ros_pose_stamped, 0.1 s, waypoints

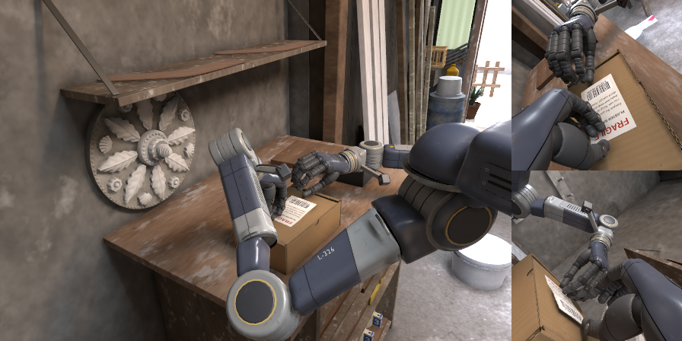R 480 213 113, 5 82 -57, -26 56 79, 28, tips 15 25 125, 21 68 125, 4 68 126, -12 68 121, -28 70 109. L 442 317 93, 2 -2 -100, -53 85 -3, 11, tips 16 -35 124, 21 -61 125, 5 -61 125, -13 -62 122, -27 -64 109. Base. Camera -239 627 559, 84 -33 -42, -39 -92 -6
right_pose: {position: {x: 0.4801, y: 0.2135, z: 0.1132}, orientation: {x: -0.104, y: 0.879, z: 0.457, w: 0.083}}
right_gripper: {position: 0.0278}
right_thumb: {thumb_x: 0.0150, thumb_y: 0.0253, thumb_z: 0.1248}
right_index: {index_x: 0.0210, index_y: 0.0680, index_z: 0.1252}
right_middle: {middle_x: 0.0037, middle_y: 0.0683, middle_z: 0.1255}
right_ring: {ring_x: -0.0122, ring_y: 0.0682, ring_z: 0.1214}
right_little: {little_x: -0.0276, little_y: 0.0700, little_z: 0.1090}
left_pose: {position: {x: 0.4415, y: 0.3166, z: 0.0934}, orientation: {x: -0.274, y: 0.962, z: -0.012, w: 0.006}}
left_gripper: {position: 0.0108}
left_thumb: {thumb_x: 0.0160, thumb_y: -0.0348, thumb_z: 0.1237}
left_index: {index_x: 0.0211, index_y: -0.0607, index_z: 0.1253}
left_middle: {middle_x: 0.0047, middle_y: -0.0607, middle_z: 0.1249}
left_ring: {ring_x: -0.0128, ring_y: -0.0618, ring_z: 0.1219}
left_little: {little_x: -0.0274, little_y: -0.0639, little_z: 0.1092}
base: {forward: 0.0000, left: 0.0000, turn_left: 0.000}

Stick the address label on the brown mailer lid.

right_pose: {position: {x: 0.4907, y: 0.1871, z: 0.1131}, orientation: {x: -0.061, y: 0.909, z: 0.408, w: 0.048}}
right_gripper: {position: 0.0317}
right_thumb: {thumb_x: 0.0150, thumb_y: 0.0233, thumb_z: 0.1248}
right_index: {index_x: 0.0210, index_y: 0.0700, index_z: 0.1252}
right_middle: {middle_x: 0.0037, middle_y: 0.0702, middle_z: 0.1255}
right_ring: {ring_x: -0.0122, ring_y: 0.0702, ring_z: 0.1214}
right_little: {little_x: -0.0276, little_y: 0.0720, little_z: 0.1090}
left_pose: {position: {x: 0.4401, y: 0.3197, z: 0.0857}, orientation: {x: -0.277, y: 0.961, z: -0.010, w: 0.003}}
left_gripper: {position: 0.0213}
left_thumb: {thumb_x: 0.0140, thumb_y: -0.0247, thumb_z: 0.1257}
left_index: {index_x: 0.0211, index_y: -0.0611, index_z: 0.1255}
left_middle: {middle_x: 0.0037, middle_y: -0.0616, middle_z: 0.1259}
left_little: {little_x: -0.0273, little_y: -0.0638, little_z: 0.1092}
